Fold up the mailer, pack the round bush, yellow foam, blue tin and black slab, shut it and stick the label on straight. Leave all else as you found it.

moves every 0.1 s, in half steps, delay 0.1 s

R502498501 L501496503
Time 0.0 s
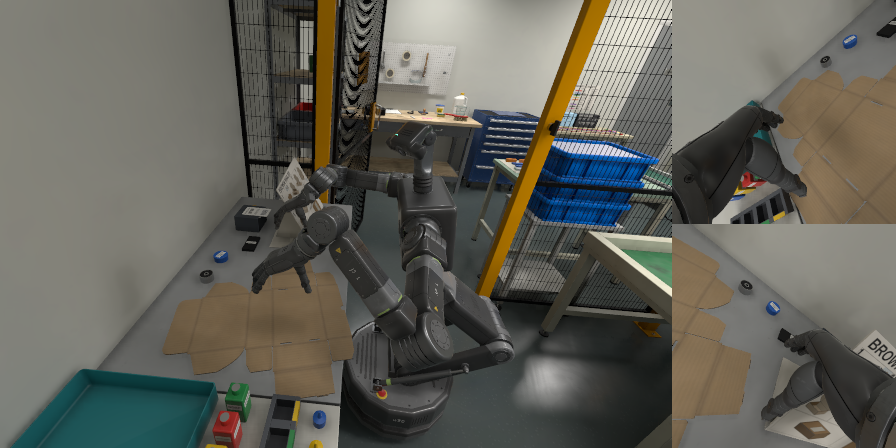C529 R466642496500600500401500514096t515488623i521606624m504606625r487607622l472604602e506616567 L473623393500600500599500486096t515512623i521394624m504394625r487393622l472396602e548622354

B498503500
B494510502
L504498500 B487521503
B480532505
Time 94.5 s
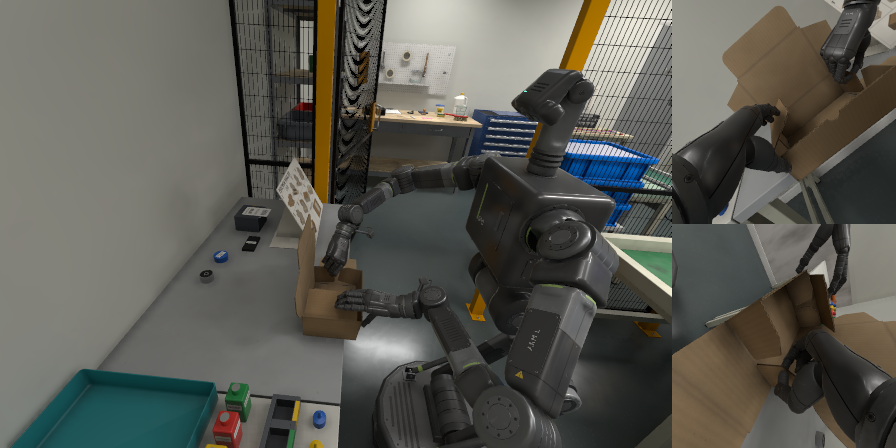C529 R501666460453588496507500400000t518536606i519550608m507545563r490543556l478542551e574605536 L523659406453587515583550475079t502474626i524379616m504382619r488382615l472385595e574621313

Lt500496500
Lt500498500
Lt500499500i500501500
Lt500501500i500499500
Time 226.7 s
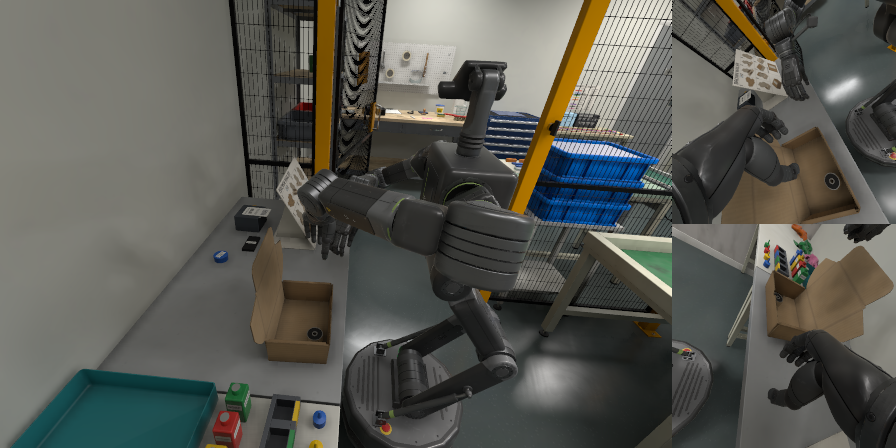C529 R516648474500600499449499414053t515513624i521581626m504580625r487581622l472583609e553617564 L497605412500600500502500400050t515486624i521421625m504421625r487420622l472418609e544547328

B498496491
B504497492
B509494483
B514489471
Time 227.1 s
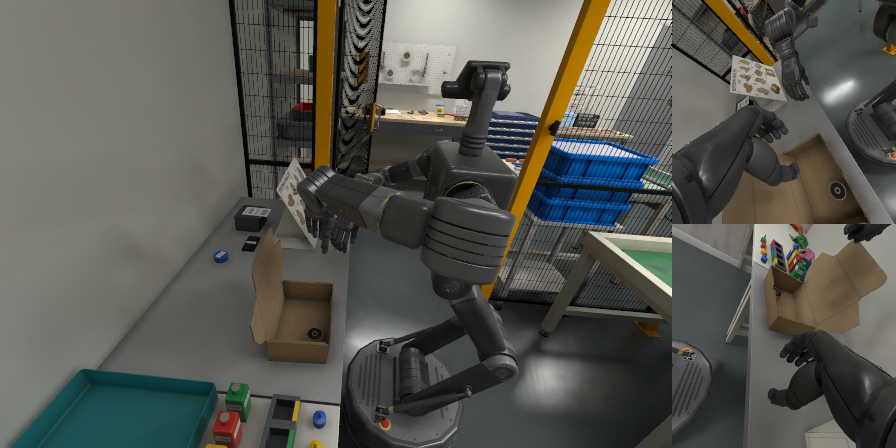C529 R517647478500600500446500416053t515513624i521581626m504580625r487581622l472583609e560617568 L496605417500600500499500400050t515486624i521421625m504421625r487420622l472418609e540547333

B519485461
B523480451
B526477443
B529474435
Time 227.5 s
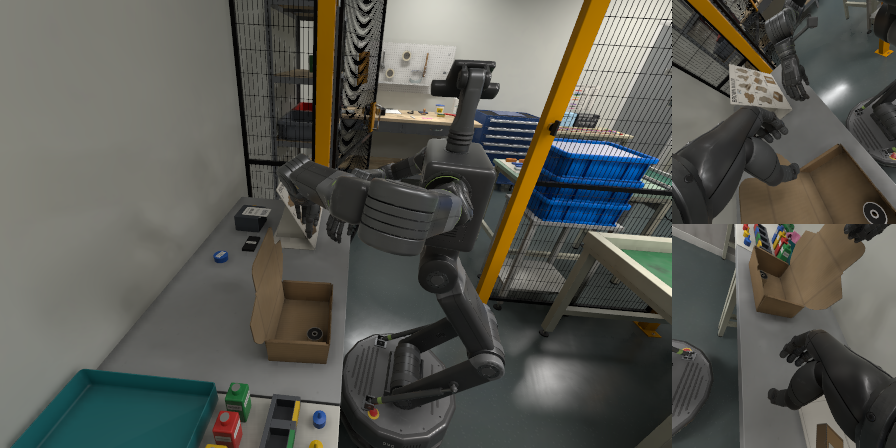C529 R513648499500600500434500425053t515513624i521581626m504580625r487581622l472583609e570616583 L484605442500600500484500401050t515486624i521421625m504421625r487420622l472418609e514547352

B532472429
B534469423
B536467420
B537465417
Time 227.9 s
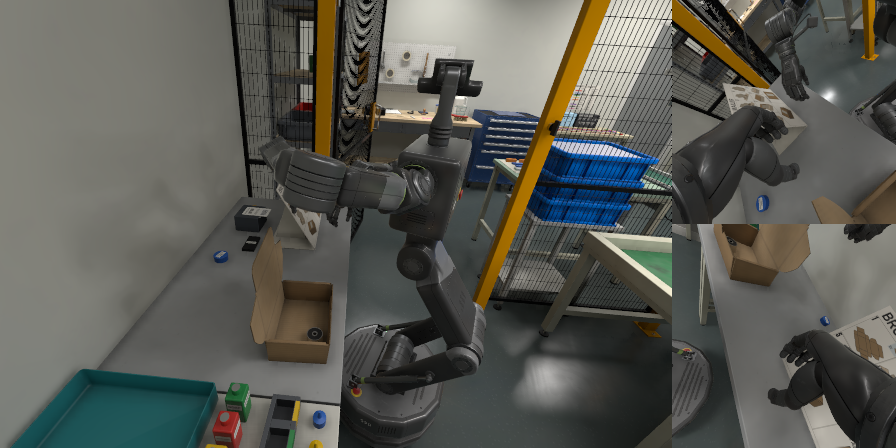C529 R513648525500600500421500438053t515513624i521581626m504580625r487581622l472583609e582617595 L473606474500600500466500406050t515486624i521421625m504421625r487420622l472418609e491547376

B538465415
B537466416
B537466417
B535468422
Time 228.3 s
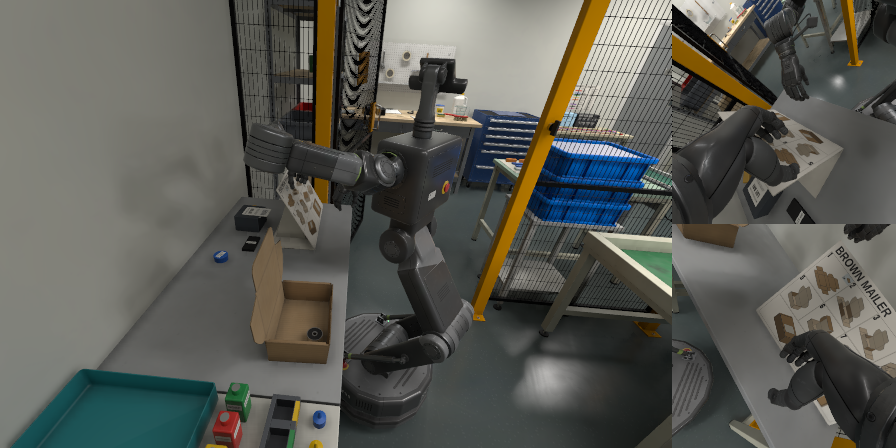C529 R521648560500600500409500459053t515513624i521581626m504580625r487581622l472583609e604617611 L470606521500600500444500417050t515486624i521421625m504421625r487420622l472418609e463547421

B533470426
B530472431
B527475439
B524479447
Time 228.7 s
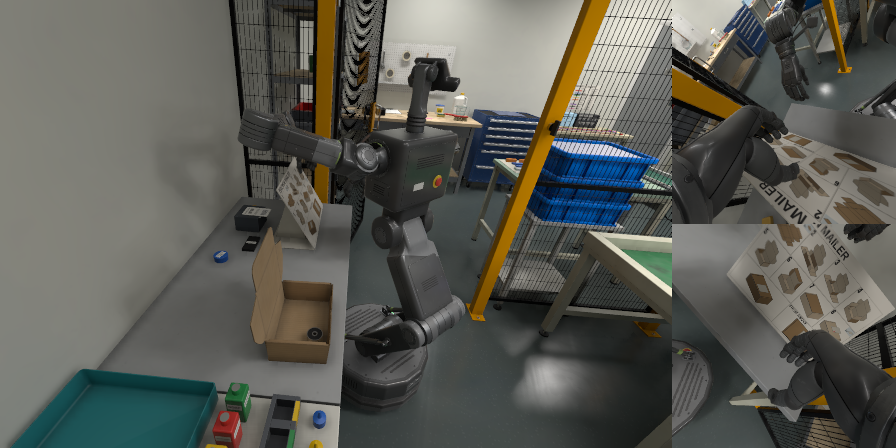C529 R536648590500600500402500481053t515513624i521581626m504580625r487581622l472583609e631617621 L477606563500600500427500432050t515486624i521421625m504421625r487420622l472418609e446547473

B521482455
B517486464
B512490474
B507495485
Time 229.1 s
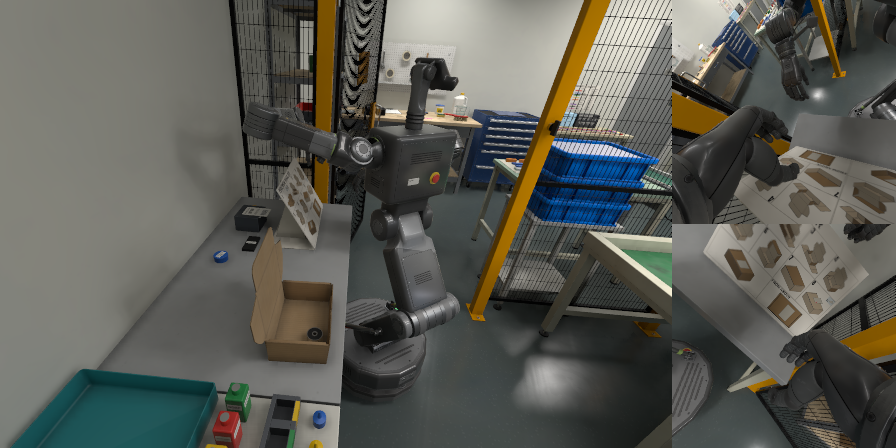C529 R545648602500600500400500492053t515513624i521581626m504580625r487581622l472583609e642617623 L483606582500600500420500440050t515486624i521421625m504421625r487420622l472418609e444547493

hold
hold
hold
hold
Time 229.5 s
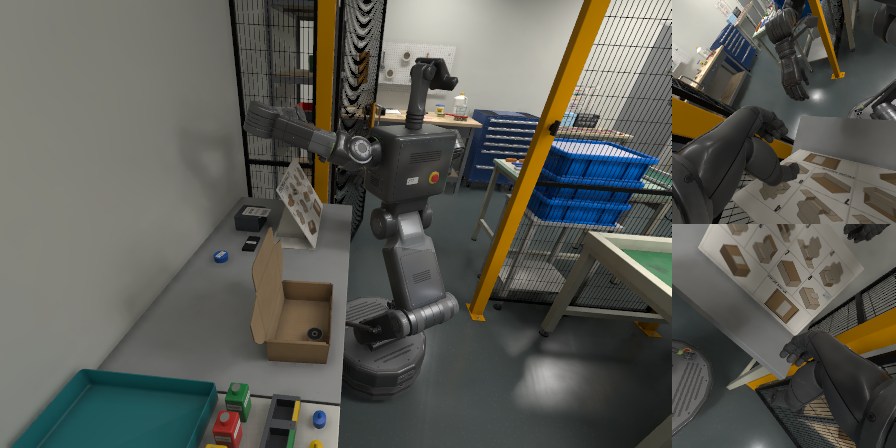C529 R546648603500600500400500493053t515513624i521581626m504580625r487581622l472583609e644617623 L484606584500600500419500441050t515486624i521421625m504421625r487420622l472418609e443547499

hold
hold
hold
hold
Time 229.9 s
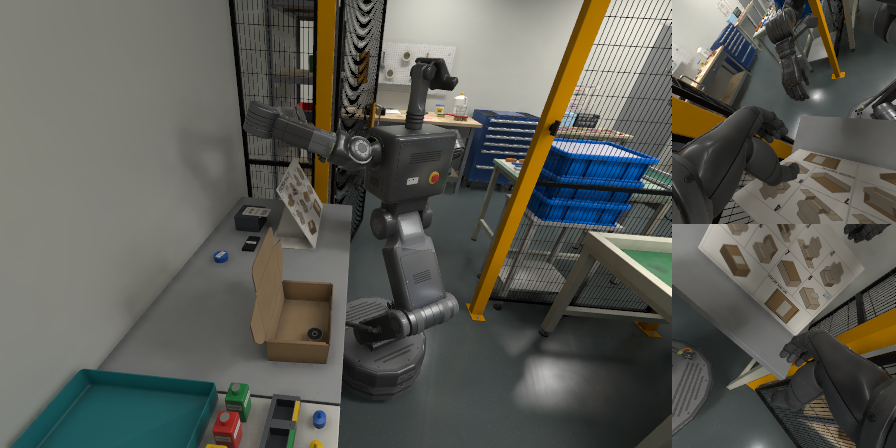C529 R546648604500600500400500493053t515513624i521581626m504580625r487581622l472583609e644617623 L484606584500600500419500441050t515486624i521421625m504421625r487420622l472418609e443547499

hold
E507500
E524501
E547502
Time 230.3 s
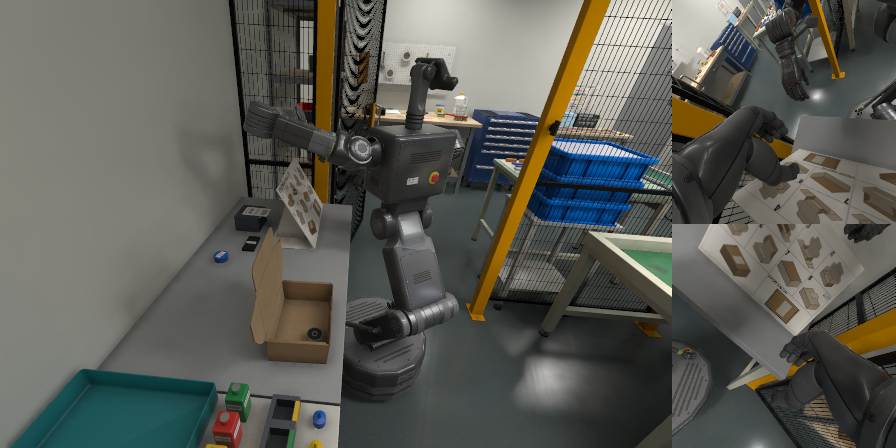C529 R546648604500600500400500493053t515513624i521581626m504580625r487581622l472583609e644617623 L484606584500600500419500441050t515486624i521421625m504421625r487420622l472418609e443547499

E574503
E599504
E623505
E643506
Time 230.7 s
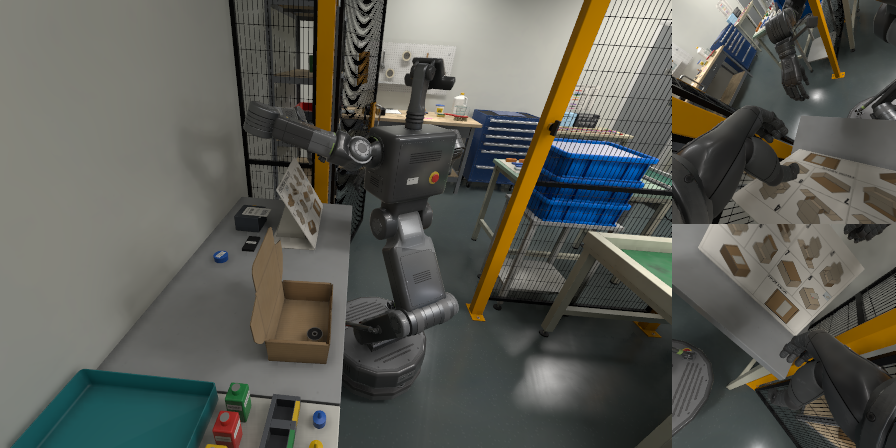C529 R546648604500600500400500493053t515513624i521581626m504580625r487581622l472583609e644617623 L484606584500600500419500441050t515486624i521421625m504421625r487420622l472418609e443547499

E661507
E673508
E681508
E684508
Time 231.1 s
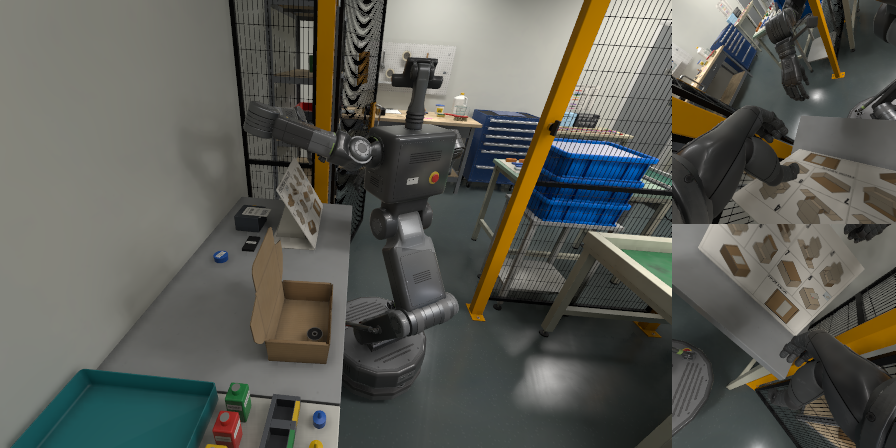C529 R546648604500600500400500493053t515513624i521581626m504580625r487581622l472583609e644617623 L484606584500600500419500441050t515486624i521421625m504421625r487420622l472418609e443547499

E683508
E677507
E667507
E652506
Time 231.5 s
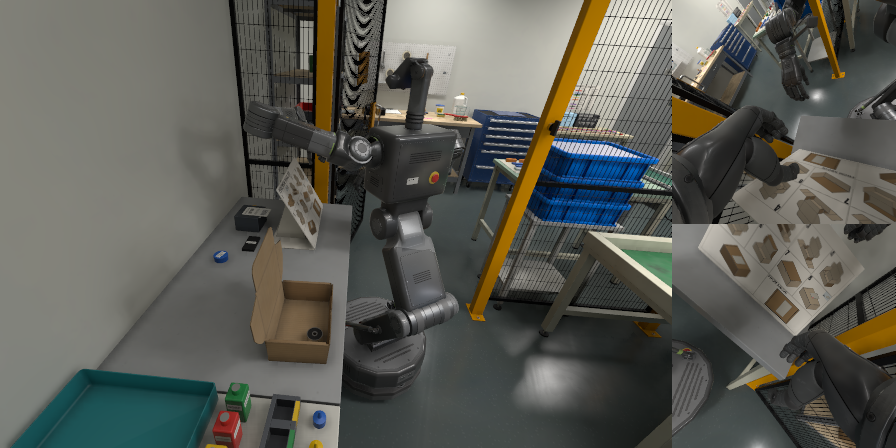C529 R546648604500600500400500493053t515513624i521581626m504580625r487581622l472583609e644617623 L484606584500600500419500441050t515486624i521421625m504421625r487420622l472418609e443547499

E633506
E610505
E585504
E558502
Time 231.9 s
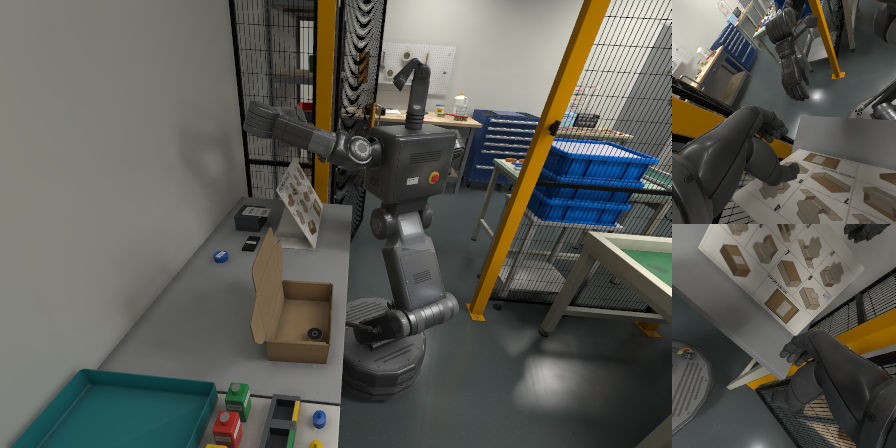C529 R546648604500600500400500493053t515513624i521581626m504580625r487581622l472583609e644617623 L484606584500600500419500441050t515486624i521421625m504421625r487420622l472418609e443547499

hold
hold
hold
hold
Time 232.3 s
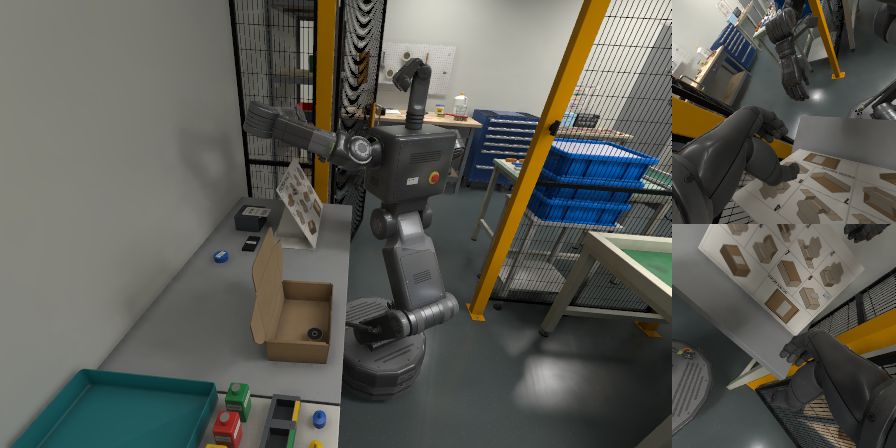C529 R546648604500600500400500493053t515513624i521581626m504580625r487581622l472583609e644617623 L484606584500600500419500441050t515486624i521421625m504421625r487420622l472418609e443547499

hold
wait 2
L456488503500492500500t500505500i500496500m500495500r500496500l500498500e494526486
L410480507500486500500t500509500i500491500m500491500r500491500l501495501e489548476
L378474510500480500500e487558476
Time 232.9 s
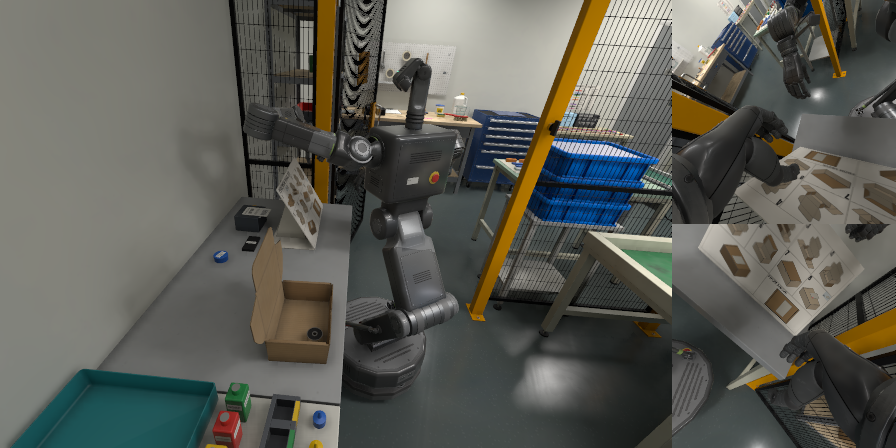C529 R546648604500600500400500493053t515513624i521581626m504580625r487581622l472583609e644617623 L476604585500600500422500438058t515490624i521417625m504416625r487416622l472415609e442551497

L378476508500480500500e492544486
L378476510500476502500l499497499e496524492
L384484512500474502500l499497499e498512498
L396494513500466502500e498512498
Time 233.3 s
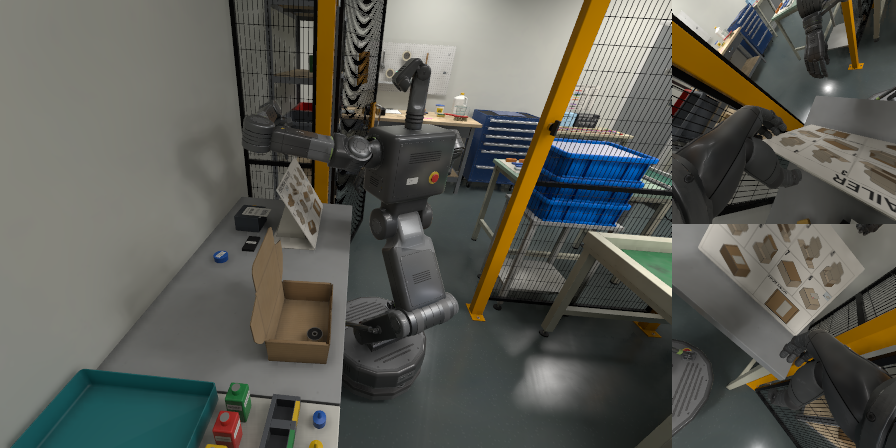C529 R546648604500600500400500493053t515513624i521581626m504580625r487581622l472583609e644617623 L455600586500600500431500428068t515494624i521412625m504412625r487411622l473412610e441557495

L410508513500462502500e498516496
L426518512500458502500
L438526512500456502500
L448530512500456500500
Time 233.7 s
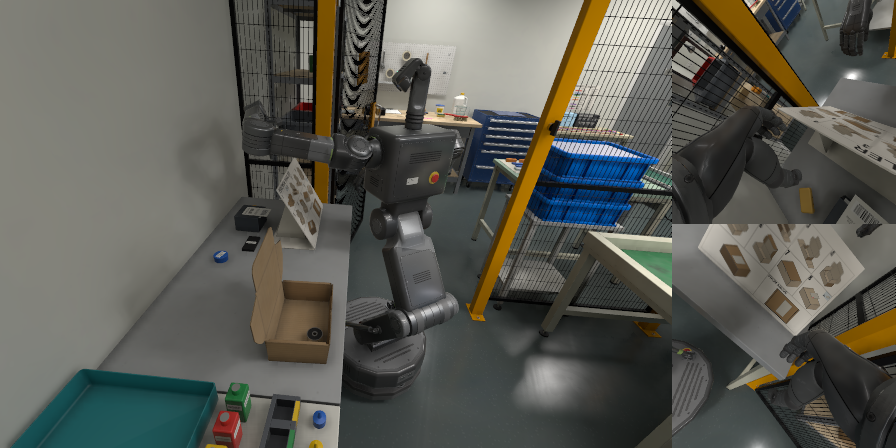C529 R546648604500600500400500493053t515513624i521581626m504580625r487581622l472583609e644617623 L437603589500600500455500411068t515495624i521412625m504412625r487411622l473412609e440560494

L454530511500456500500
L460532511500458502500
L462534511500458502500
L464536511500458502500
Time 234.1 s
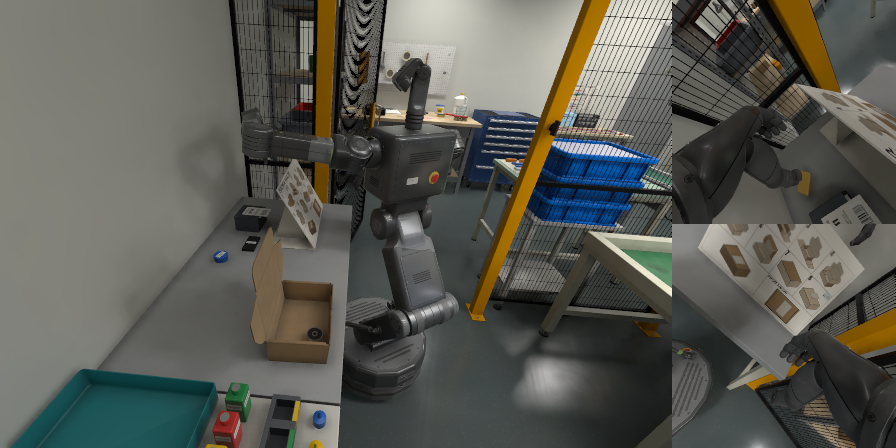C529 R546648604500600500400500493053t515513624i521581626m504580625r487581622l472583609e644617623 L429609591500600500479500402068t515495624i521412625m504412625r487411622l473412609e440561493

L462536511500456500500
L464540509500458500500
L464544509500456502500e496518506
L466550511500458502500
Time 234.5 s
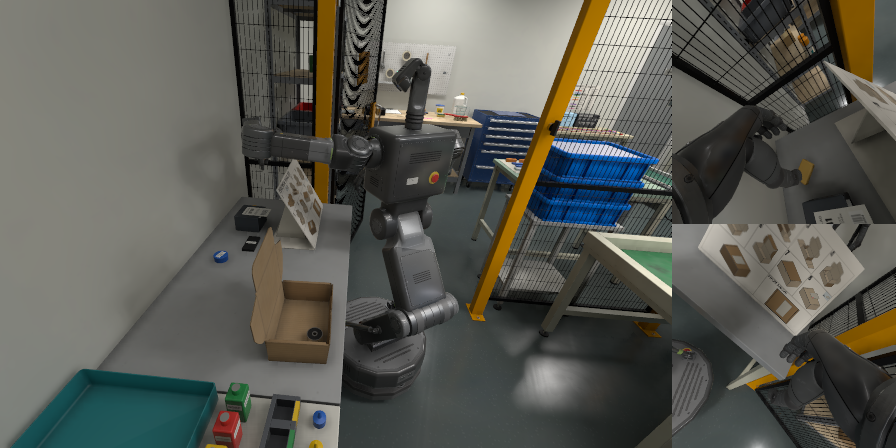C529 R546648604500600500400500493053t515513624i521581626m504580625r487581622l472583609e644617623 L421617593501600499507499400068t515495624i521412625m504412625r487411622l473412609e440563494

L466558511500456502500
L468574511500458500500
L472582511500460500500e495516524
L484560507502474502500
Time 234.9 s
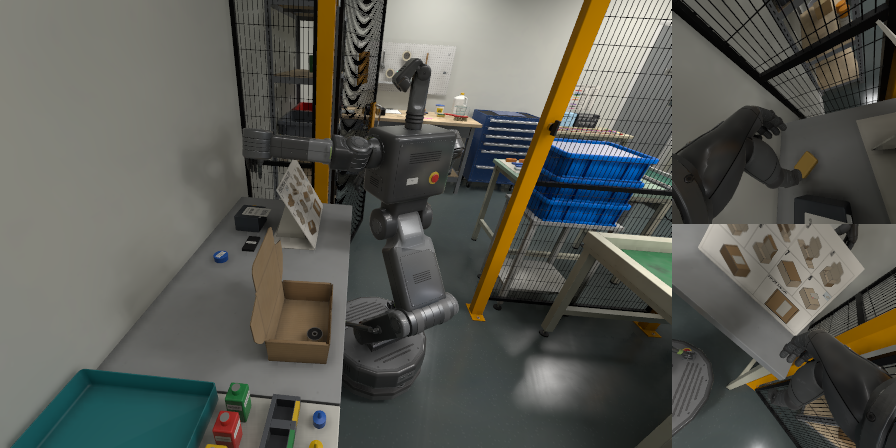C529 R546648604500600500400500493053t515513624i521581626m504580625r487581622l472583609e644617623 L414632595501600499538499408068t515495624i521412625m504412625r487411622l473412609e439566498

L494526504502488502500
L502500500
hold
hold
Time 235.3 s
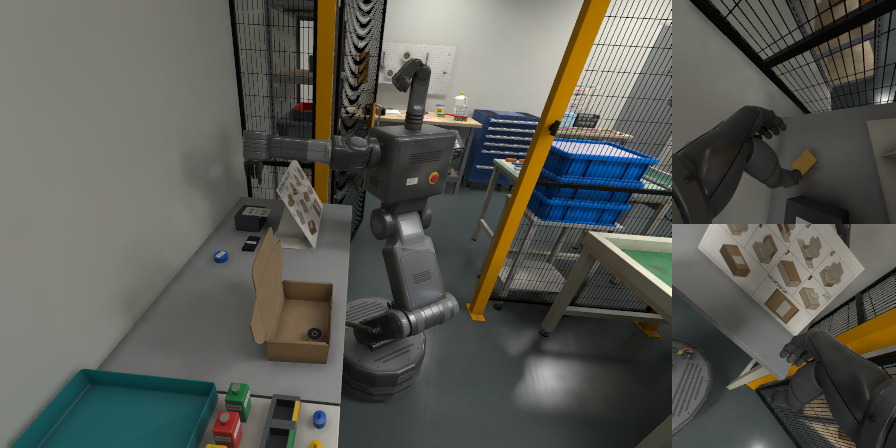C529 R546648604500600500400500493053t515513624i521581626m504580625r487581622l472583609e644617623 L413635595500600500543500410068t515495624i521412625m504412625r487411622l473412609e439567499

hold
L486528498500486500500
L472560497500474500500
L462582497498466500500
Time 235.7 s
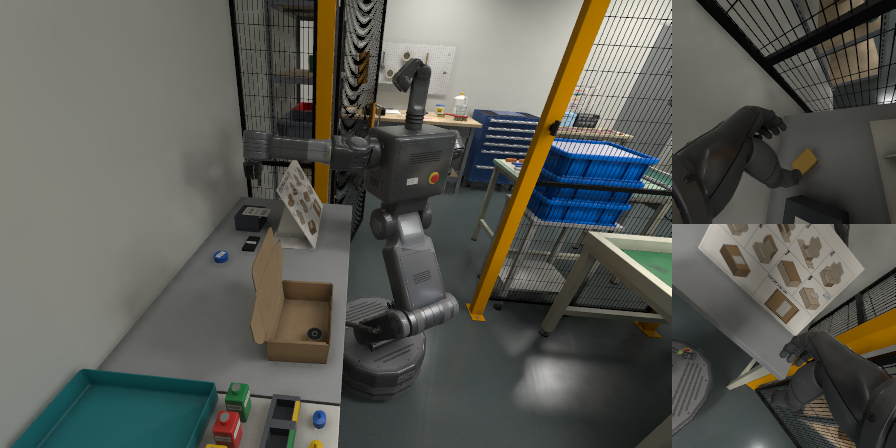C529 R546648604500600500400500493053t515513624i521581626m504580625r487581622l472583609e644617623 L411639595500600500548500412068t515495624i521412625m504412625r487411622l473412609e439567500

Re500500498 L464584499500468500500e497530536
L472590499500474500500
L482588499500482502500
L494558498500490502500
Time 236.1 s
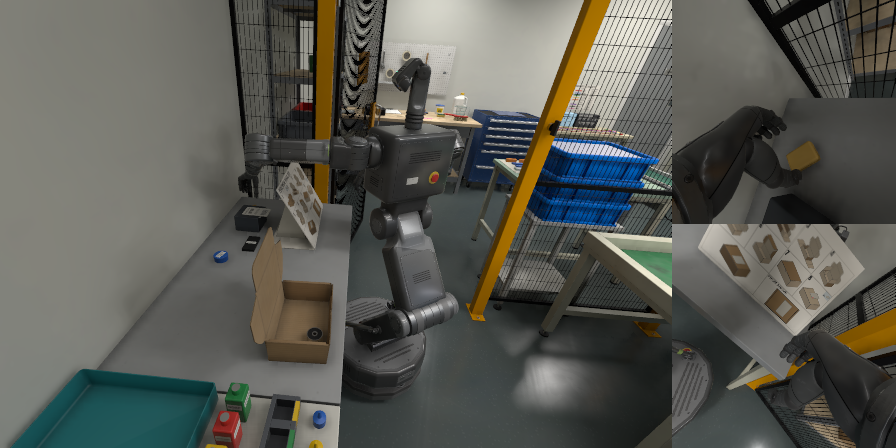C529 R546648604500600500400500493053t515513624i521581626m504580625r487581622l472583609e644617623 L404656595501600500564499423068t515495624i521412625m504412625r487411622l473412609e438572507

hold
hold
hold
hold
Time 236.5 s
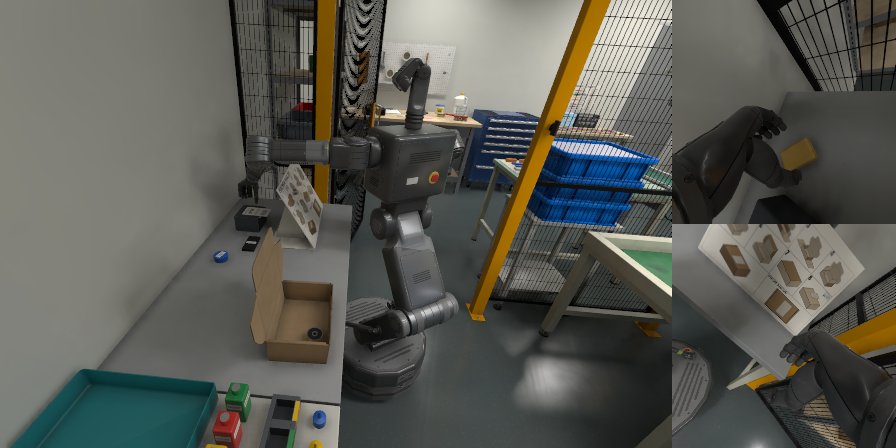C529 R546648604500600500400500493053t515513624i521581626m504580625r487581622l472583609e644617623 L404661595500600500566500425068t515495624i521412625m504412625r487411622l473412609e438575510

hold
L500496500
hold
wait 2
L502522500500502500500
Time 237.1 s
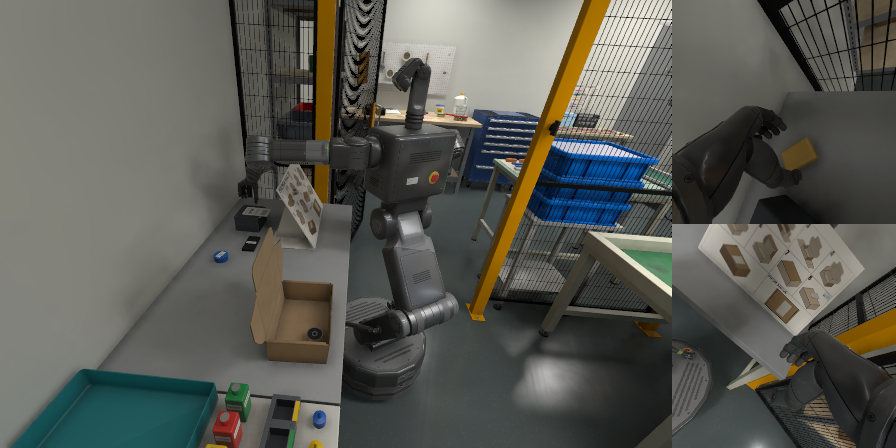C529 R546648604500600500400500493053t515513624i521581626m504580625r487581622l472583609e644617623 L404661595500600500566500425068t515495624i521412625m504412625r487411622l473412609e438575510

L500548500
L500556498500502500500
L502542500
L502534500
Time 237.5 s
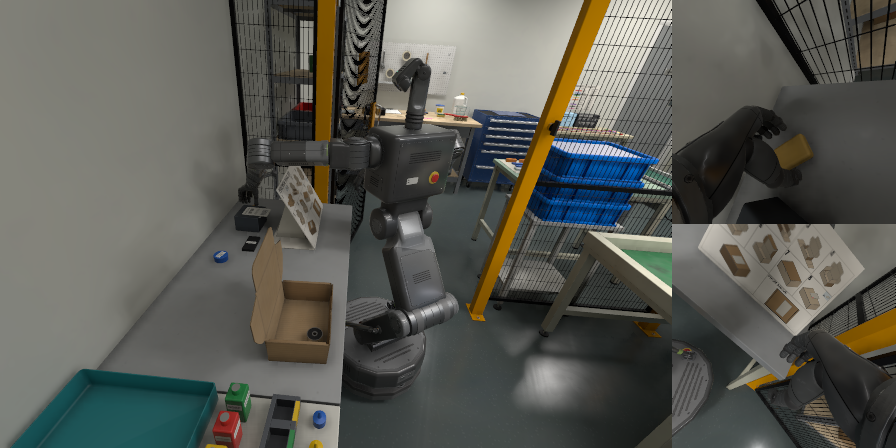C529 R546648604500600500400500493053t515513624i521581626m504580625r487581622l472583609e644617623 L403670595501600499565499424068t515495624i521412625m504412625r487411622l473412609e438579513

L502530500
L504520500e501508516
hold
L502498500
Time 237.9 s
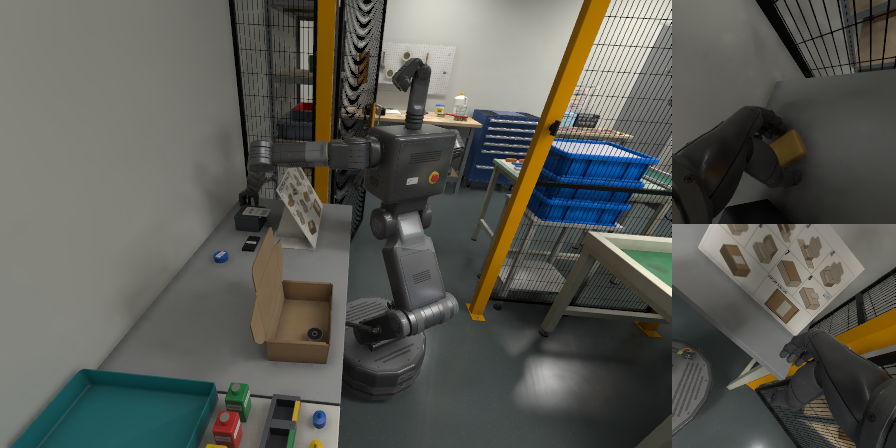C529 R546648604500600500400500493053t515513624i521581626m504580625r487581622l472583609e644617623 L403675595500600500565499424068t515495624i521412625m504412625r487411622l473412609e439581515

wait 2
Lt500493500i500506500m500505500r500505500l500502500
Ll500502500
Li500506500m500505500r500505500
Lt500495500i500505500m500505500r500505500l499498499
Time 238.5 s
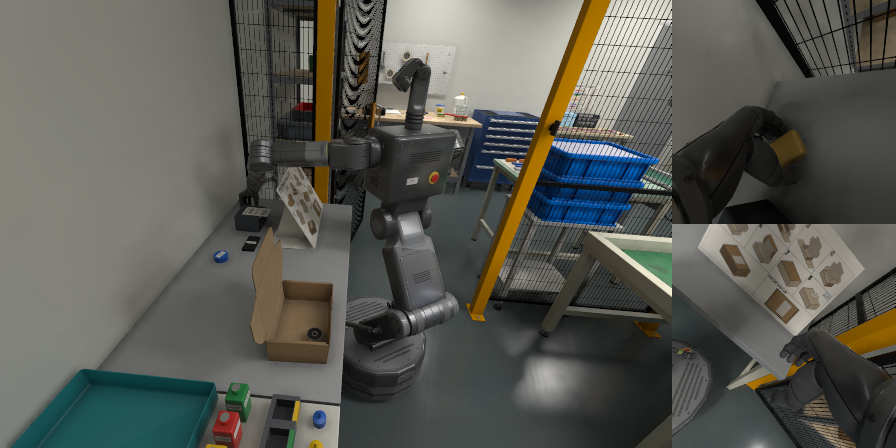C529 R546648604500600500400500493053t515513624i521581626m504580625r487581622l472583609e644617623 L403675595500600500565500424058t515489624i521417625m504416625r487415622l474416611e439581515

Lt500495500i500505500m500505500r500505500l499497498
Li500505500m500505500r500505500
Lt500496500i500505500m500505500r500505500l499492498
Lt500497500i500505500m500505500r500505500
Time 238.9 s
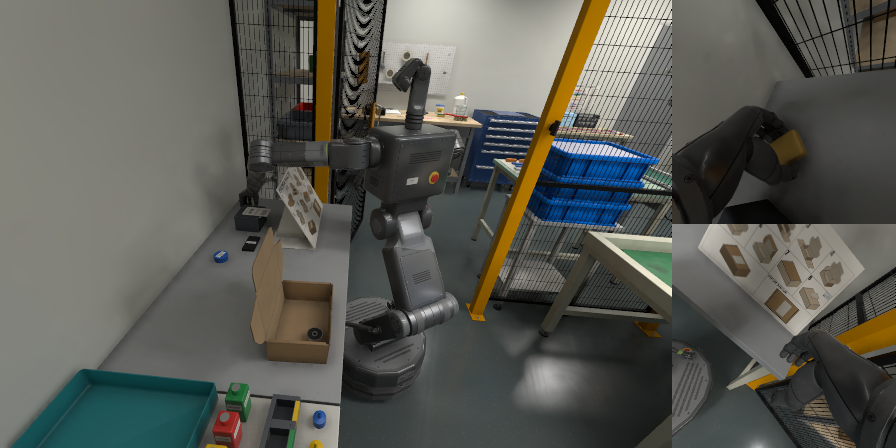C529 R546648604500600500400500493053t515513624i521581626m504580625r487581622l472583609e644617623 L403675595500600500565500424048t515484624i521422625m504421625r487421622l474417611e439581515

Lt500496500i500505500m500505500r500505500
Lt500501500i500499500m500505500r500505500
Lt500499500i500501500m499500500r500505500
L502496500t500493500i500502500
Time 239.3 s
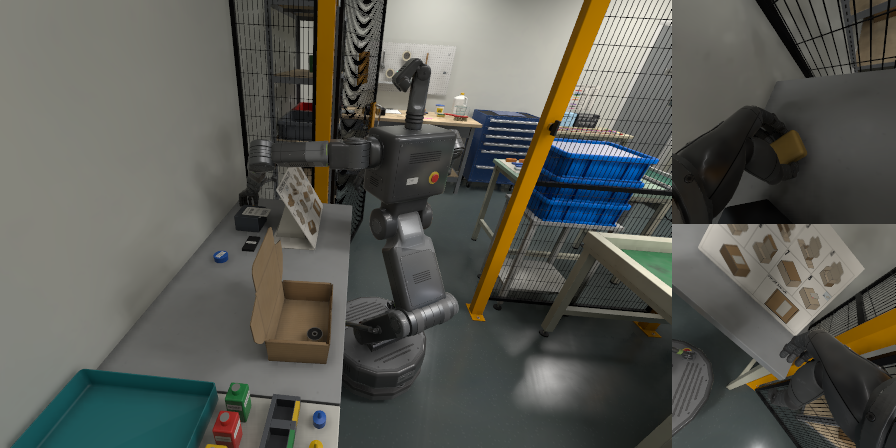C529 R546648604500600500400500493053t515513624i521581626m504580625r487581622l472583609e644617623 L403675595500600500565500424043t515484624i521425625m504427625r487427622l473409609e439581515

Lt500488498i500505499m500500499r500501500
Lt500488498i500505499m501502499r500503499
L502496498t500488498i500507499m501504499
Lt500490499
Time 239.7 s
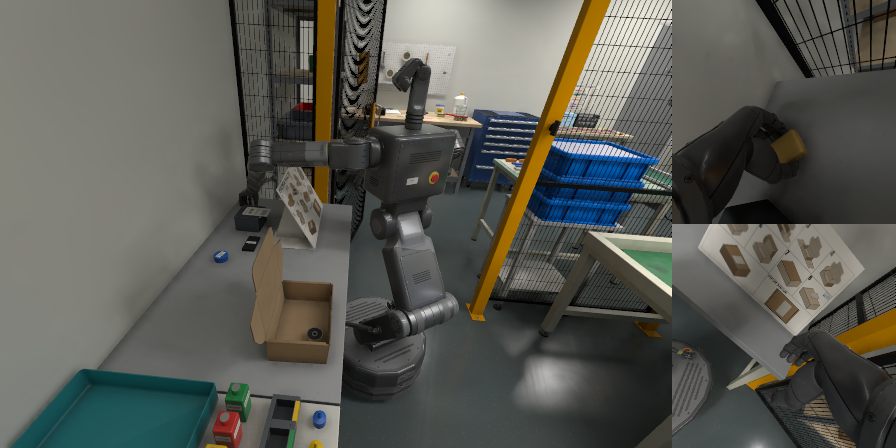C529 R546648604500600500400500493053t515513624i521581626m504580625r487581622l472583609e644617623 L403675595500600500565500424041t516482624i521426625m504426625r487427622l473409609e439581515

hold
L502494500t500489499
Lt500488498m500502500
L502496500
